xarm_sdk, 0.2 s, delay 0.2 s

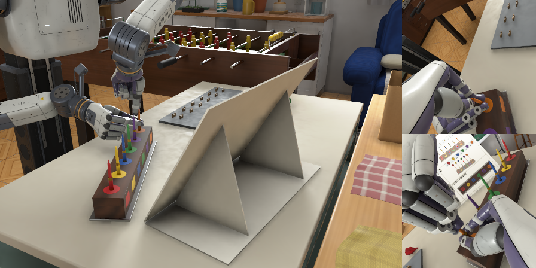R 419 -5 74, 62 73 -28, 76 -65 0, 0, tips 16 35 125, 17 53 126, 7 45 65, -10 42 57, -22 41 53. L 415 -2 109, 0 0 -100, 82 -57 0, 0, tips 10 -44 123, 17 -52 126, 7 -45 63, -10 -43 56, -22 -42 51. Base. Camera 1148 -628 448, -58 71 -40, 77 63 0
right.set_servo_cartesian([419.4, -5.4, 73.7, -179.2, -73.8, 49.0])
right.set_gripper_position(0)
right.move_thumb(15.9, 35.4, 124.5)
right.move_index(16.9, 52.6, 126.0)
right.move_middle(6.6, 44.5, 64.9)
right.move_ring(-9.6, 42.2, 57.3)
right.move_little(-21.6, 40.7, 52.7)
left.set_servo_cartesian([414.9, -2.4, 109.4, 179.9, -0.1, 54.9])
left.set_gripper_position(0)
left.move_thumb(10.3, -44.2, 123.2)
left.move_index(16.8, -52.0, 125.7)
left.move_middle(6.6, -45.3, 62.8)
left.move_ring(-10.5, -42.8, 56.0)
left.move_little(-21.9, -42.1, 50.9)
base.move(0.0, 0.0, 0.0)

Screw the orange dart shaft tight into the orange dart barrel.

right.set_servo_cartesian([420.3, -4.9, 72.9, -179.1, -74.1, 49.3])
right.set_gripper_position(5)
right.move_thumb(16.1, 44.7, 121.6)
right.move_index(17.7, 47.1, 124.4)
right.move_middle(6.5, 44.5, 64.8)
right.move_ring(-10.1, 42.4, 58.2)
right.move_little(-21.3, 40.7, 52.7)
left.set_servo_cartesian([415.3, -2.3, 109.7, 180.0, -0.1, 43.3])
left.move_thumb(15.3, -46.7, 122.9)
left.move_index(17.4, -45.4, 123.9)
left.move_middle(6.6, -44.3, 65.8)
left.move_ring(-10.5, -41.8, 59.0)
left.move_little(-21.4, -40.2, 54.3)
